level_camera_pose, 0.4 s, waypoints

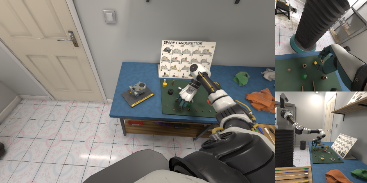R 304 627 417, -4 100 -3, -70 -6 -71, 24, tips 15 27 124, 24 67 125, 6 67 125, -10 40 66, -21 39 59. Base. Head -26 49. Camera 694, 0 76 65, 100 0 0
R576657354496600497430494429024t500500500i500500500m500500500r500500500l500500500 B500500500 E500500

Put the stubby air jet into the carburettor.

R575667354496600496430495428025 E501500
